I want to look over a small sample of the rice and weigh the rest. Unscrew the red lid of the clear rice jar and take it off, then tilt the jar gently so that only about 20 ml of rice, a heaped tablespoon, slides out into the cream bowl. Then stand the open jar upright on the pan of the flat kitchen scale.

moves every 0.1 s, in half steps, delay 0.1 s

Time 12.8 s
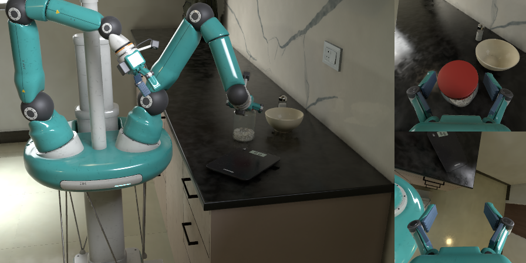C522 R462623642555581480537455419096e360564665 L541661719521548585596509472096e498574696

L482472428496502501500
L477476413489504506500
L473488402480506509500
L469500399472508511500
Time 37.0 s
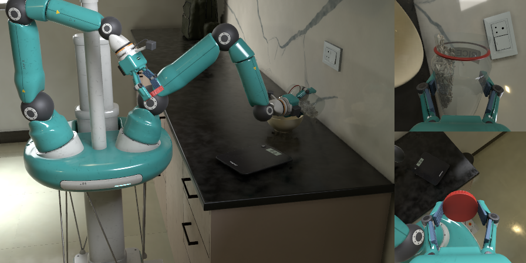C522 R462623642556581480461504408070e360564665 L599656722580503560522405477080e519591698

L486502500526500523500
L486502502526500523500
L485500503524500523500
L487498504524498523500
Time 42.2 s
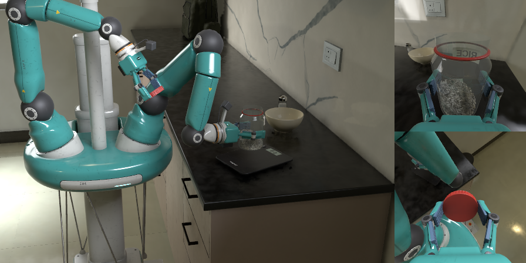C522 R462623642556581480461504408070e360564665 L544662663589508545545500411080e504589660

L500542500
L500534500
L500524500500500502500
L500516500
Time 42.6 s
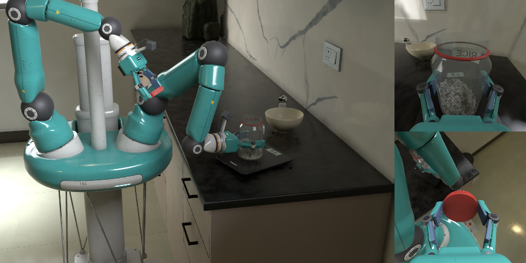C522 R462623642556581480461504408070e360564665 L544671663589508545545500411080e508597654

L500508502
L500502502500500500517
hold
hold
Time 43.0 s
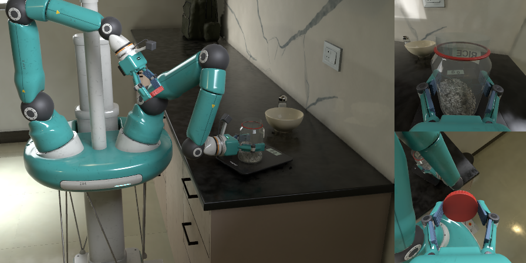C522 R462623642556581480461504408070e360564665 L544673663589509545545500411081e509599653

hold
hold
hold
hold
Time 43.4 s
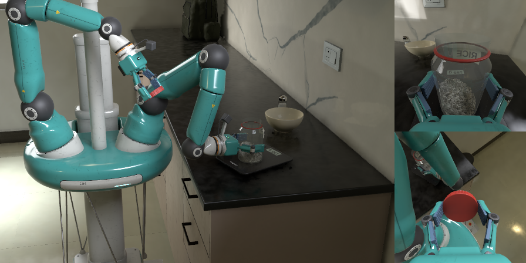C522 R462623642556581480461504408070e360564665 L544673663589509545545500411096e509599653

hold
R497498493508506501500 L477492490
R496496487515512505500 L455484478
R493496481523516506500 L437478467
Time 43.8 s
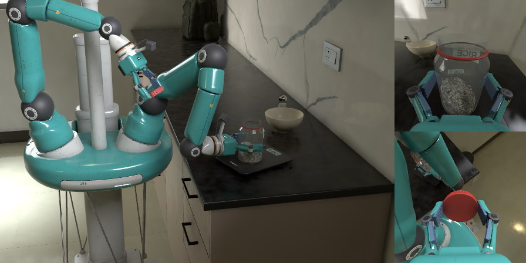C522 R462623641554582482458507409070e360564665 L541672661589509545545500411096e508599652

R494496479527518507500 L429476465
R494498477529520509500 L435478468
R492498476529522509500 L449484477
R494496477529522509500 L474490487
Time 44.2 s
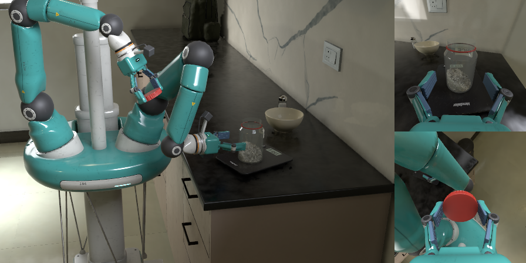C522 R460623636547588492445522419070e363565661 L527668654589509544544500410096e497595645

R496496477529522509500
R496498479529522509500
R496498479531522509500
R496498479531522509500
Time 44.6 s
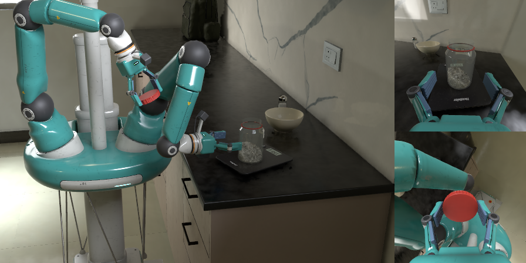C522 R459623631541591504431534436070e368567656 L525667653589509544545500411096e494595644

R498498479531522509500
R498498479529520509500
R497498481529520509500
R497498481531520509500
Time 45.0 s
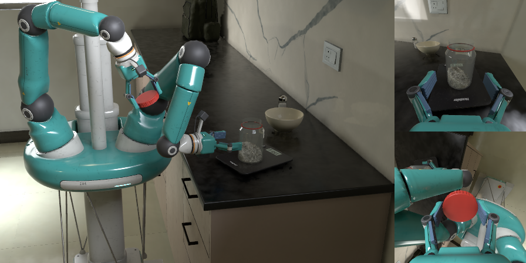C522 R458623626536591519420541456070e373569650 L525667653589509544545500411096e494595644

R500498480531520509500
R500500480531520509500
R499500482531520509500
R499500482531520509500
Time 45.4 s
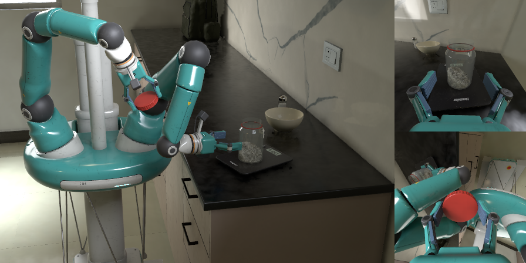C522 R458623622534587535412542479070e378573643 L525667653589509544545500411096e494595644

R501500482531520509500
R503500482533520508500
R503500482533518508500
R501500482533518508500 L497494493499502506500
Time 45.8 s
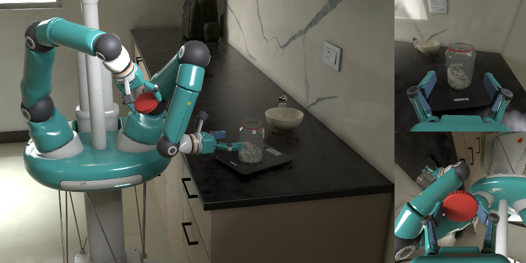C522 R459623617535579550408538503070e382578635 L525667653589509544545500411096e494595644

R503500482531518508500 L493490484498504510500
R503500482531518508500 L490484478497504516500
R503502482533518508500 L488482476495506519500
R505502483533518508500 L489482472494508523500
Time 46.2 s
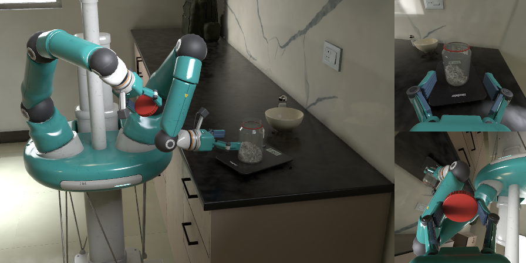C522 R459624613538568563407529524070e385585628 L524665649589518542542503409096e491590647

R505500483533516508500 L487482469494508523500
R507500481533516506500 L487482469494508525500
R507502481535516506500 L487482471494508525500
R507502483535516506500 L487482471494510525500
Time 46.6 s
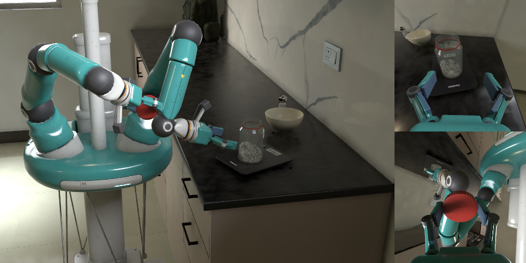C522 R461625609543553573410516541070e387592621 L521662643587535535536506407096e488581656

R507502483534516504500 L488482474494510525500
R507502483534516504500 L488482474494508523500
R509504483536516504500 L488482474494508523500
R511504482536514504500 L488484474494508525500
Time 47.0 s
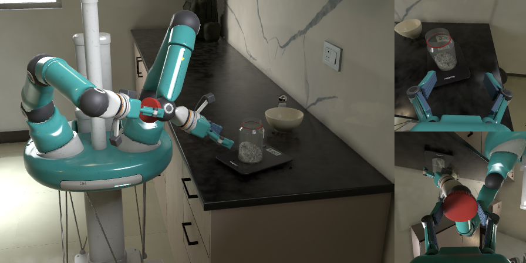C522 R462625605550534579415500553070e388598615 L518658636581552528528507404096e486575666

R511504482534514502500 L488484476494508525500
R511504482534514502500 L488484476494508525500
R509504481536514502500 L488484476494510525500
R511504482536514500500 L488484474494510525500
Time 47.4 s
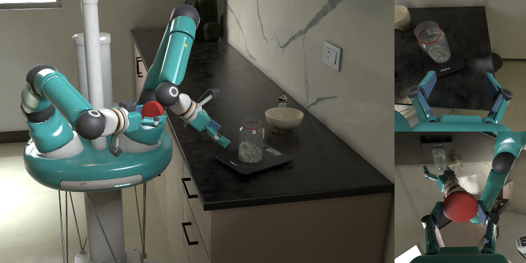C522 R465627601558514580422483560070e388605611 L516655631571568520521507403096e486572674

R513504482535514500500 L488484474494508523500
R513506482535514498500 L488484476494508523500
R513506482537514498500 L488484478494508525500
R513506482537512498500 L488484478494508525500
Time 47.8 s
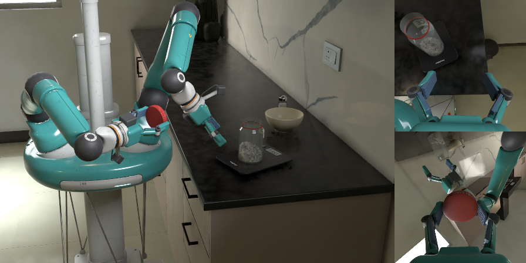C522 R467629596566493575428467561070e387610608 L513652625558580513513506401096e486571680

R513506482535512496500 L488484476494508525500
R513508482536512494500 L488482476494508525500
R515508482536512494500 L488482476494508525500
R518508481536514492500 L488484478494508523500
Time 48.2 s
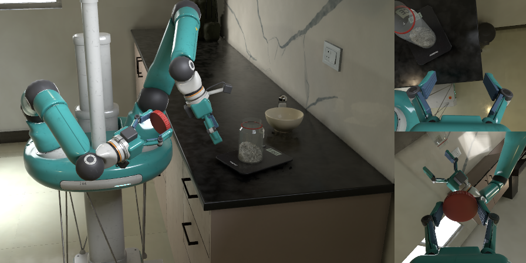C522 R470631592572472564432453556070e388614605 L511649620543590506506504400096e486570683

R518510481536514492500 L488484478494510523500
R516510480534512492500 L488484476494510525500
R518510481534512490500 L488482476494508525500
R520510479535514488500 L488484476494508525500
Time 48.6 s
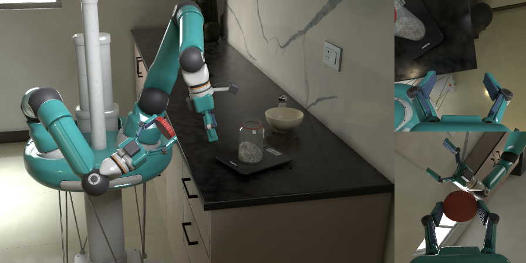C522 R474633588574453547433443548070e390619604 L508646614526597500499500400096e487571684

R520512479533514485500 L488484478494508525500
R518512477531512485500 L488484478494508523500
R518512479531512485500 L488482476494508523500
R516510480526512488500 L488482476494508525500
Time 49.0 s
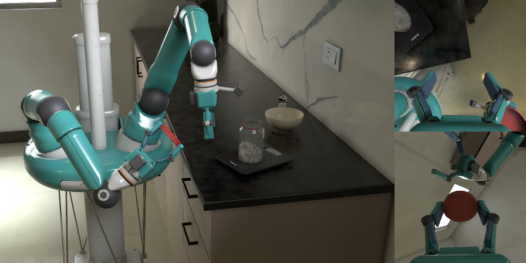C522 R478636583572436526431439540070e395626604 L505643609508600494494495400096e488571682

R513508486518508491500 L486482475494508525500
R507502493509504495500 L486482477494508525500
L486482475494508525500
L488482476494508525500
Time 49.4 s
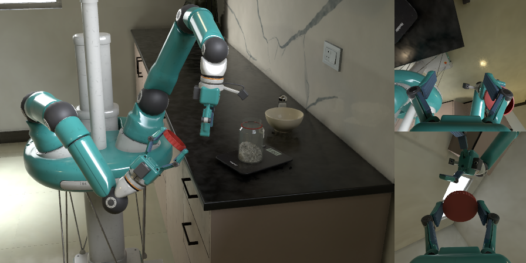C522 R481638580570430515430438536070e399630605 L503640603488599490489488401096e490573679

L488482478494508523500
L492488486496506513500
hold
hold
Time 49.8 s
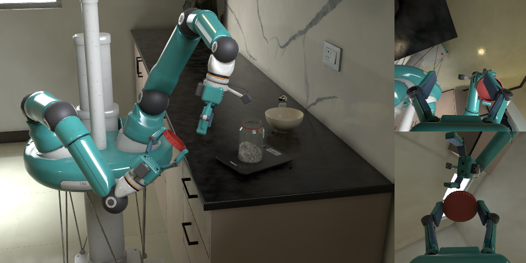C522 R481638580570430515430438536070e399630605 L501637599475596487486484402096e492575675

R500498502
L498496500500500502500
L494490491498504510500
L489484480497506520500
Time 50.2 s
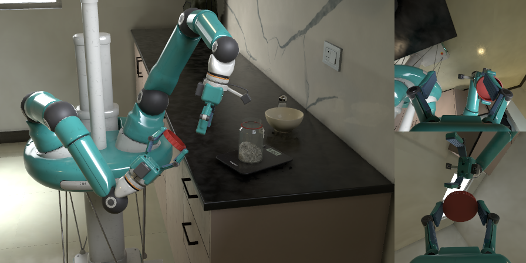C522 R481638580570430515430438536070e399630605 L500637599473596487486483402096e492575675

L488480474496508526500
L486480473494508525500
L484480473494508525500
L484478473494508525500
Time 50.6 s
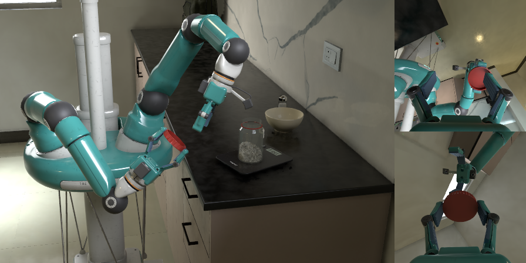C522 R481638580570430515430438536070e399630605 L497633593456589486484477404096e495579669

L487478471494508525500
L485478471494510525500
L484478473494508523500
L486480475495506519500
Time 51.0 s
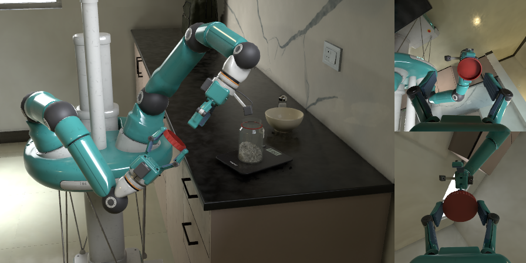C522 R481638580570430515430438536070e399630605 L494629587440578486482469406096e498584661

L489484480495506515500
L492486486496504511500
L495490493499502508500
hold
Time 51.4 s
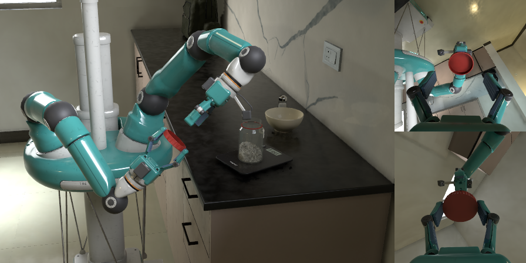C522 R481638580570430515430438536070e399630605 L492626582431571486483465408096e499589655

hold
hold
L486512498
L471528493
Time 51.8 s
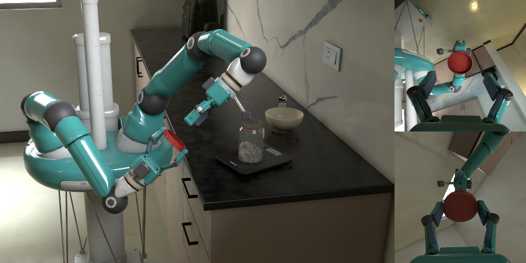C522 R481638580570430515430438536070e399630605 L492626582431571486483465408096e500590654

L465532494
L467530494
L470528495
L474524496
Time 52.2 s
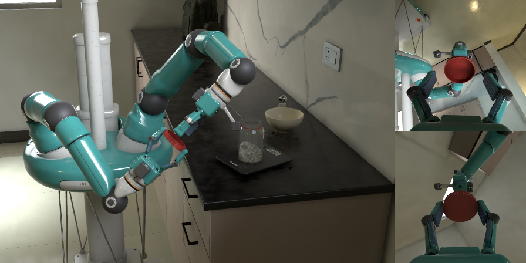C522 R481638580570430515430438536070e399630605 L485634581431571486483465408096e498588655

L484512497
hold
L500498502498498500500
L502498502500498500470
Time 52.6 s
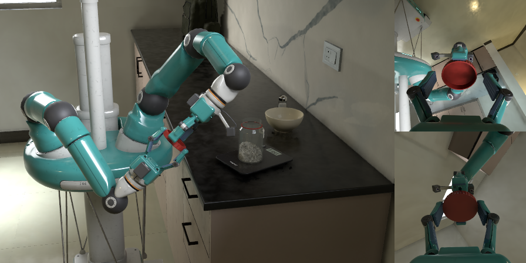C522 R481638580570430515430438536070e399630605 L482636580431571486483465408096e497588655

hold
L500496502500500500500
hold
hold
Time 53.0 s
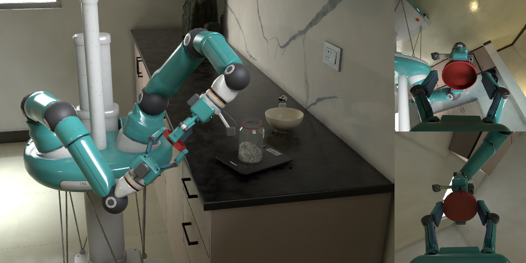C522 R481638580570430515430438536070e399630605 L482636580431571485483465408086e497587655

hold
hold
L500498500
L500498500500500500496
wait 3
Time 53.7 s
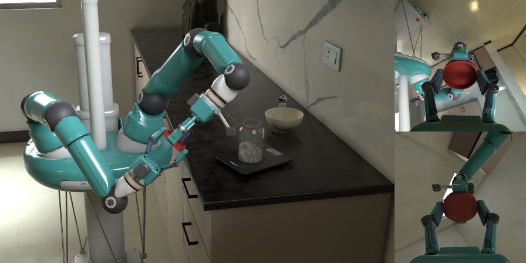C522 R481638580570430514430438537070e399630605 L482636580431571486483465408070e497587655

hold
hold
R499496504500500500520
hold
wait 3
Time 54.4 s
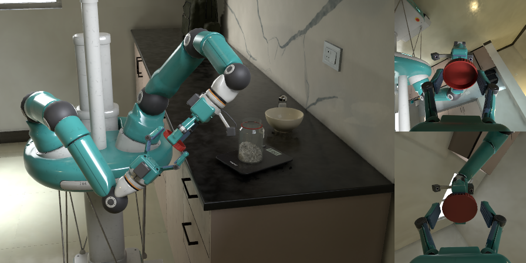C522 R481638580570430514430438536090e399630605 L482636580431571486483465408070e497587655

hold
R494504499500500500505
R482516497
R470528497 L509490506
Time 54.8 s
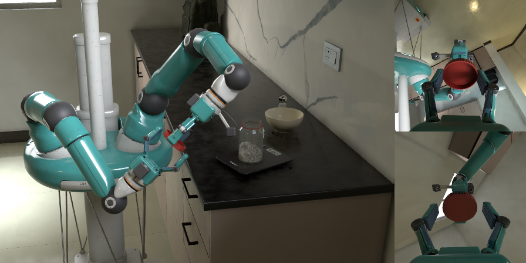C522 R480639580570430514430438536092e399630605 L482636580431571486483465408070e497587655

R462534495 L529480511
R462534495 L546486524501500494500
R468528496 L558508541503500484500
R480518499 L561536555504500474500
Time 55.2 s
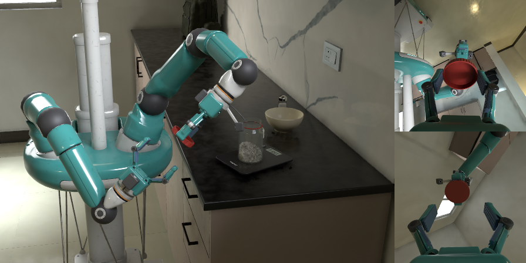C522 R472647578570430514430438536095e395634602 L489635583433573486482466408070e499588656

R490506500 L560558563506500467500
L556570565509500463500
L554572562509500461500
L554572560509500461500
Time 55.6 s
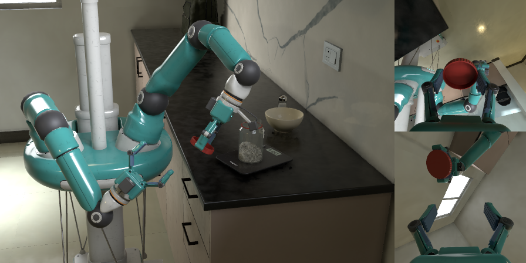C522 R470648578570430514430438536095e393635601 L502648596452587490476476406070e500583665

L552570562507500461500
L550574560507500461500
R500498502 L549578557509500461500
L540584548508500465500
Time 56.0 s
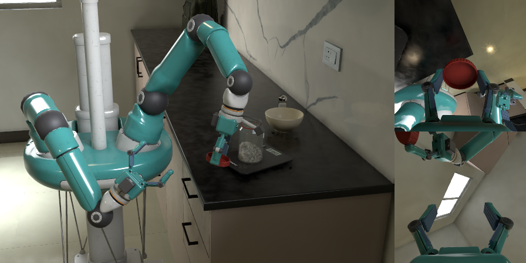C522 R470648578570430514430438536095e393635601 L513665609479598495470489405070e499580672

L531586534508500469500
L519576522504500476500
L510558512502500486500
L505544507501500494500
